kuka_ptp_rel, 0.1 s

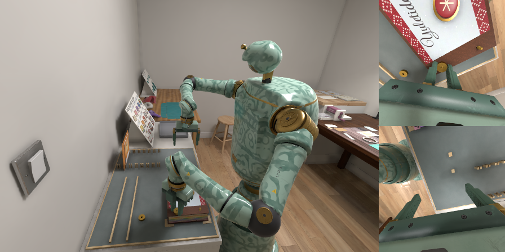R joints 99 35 -101 121 115 -96 26, 387 -113 953, 1 0 -100, 100 -1 1, 110. L joints 48 41 -48 105 103 -128 -41, 456 243 867, 0 0 -100, -73 68 1, 23. Torso joints 328. Base. Camera 504 763 1462, -13 -90 -42, -99 13 5

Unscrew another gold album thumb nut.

L: PTP_REL {A1 0.65, A2 0.44, A3 -0.94, A4 0.01, A5 0.08, A6 1.10, A7 12.37}
L: GRIP(0.1)
